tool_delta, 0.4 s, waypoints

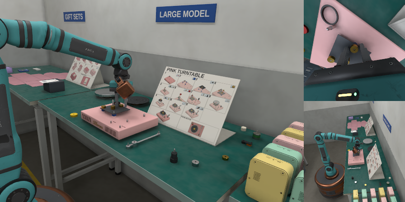R -146 379 1115, 0 100 0, 100 0 -2, 33. Base. Camera 460, 1 30 95, 100 -3 0

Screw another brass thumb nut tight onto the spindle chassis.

R500500500500499386500 B500500500
